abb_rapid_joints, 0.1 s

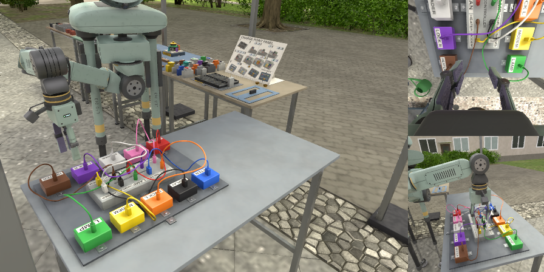R joints 75 112 -80 86 -66 101 86, 690 -237 192, -2 4 -100, 94 35 0, 55. Torso joints 619. Base. Camera 1501 -171 628, -82 34 -46, 37 93 3
MoveAbsJ [74.7,111.7,-79.6,86.4,-65.8,101.2,85.7], vmax, fine, tool0;
g_MoveTo 54.7;
Set_torso [619.0];
Set_base [0.0,0.0,0.0];

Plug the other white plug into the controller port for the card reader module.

MoveAbsJ [70.5,110.9,-80.6,81.9,-64.4,102.0,85.8], vmax, fine, tool0;
g_MoveTo 21.8;
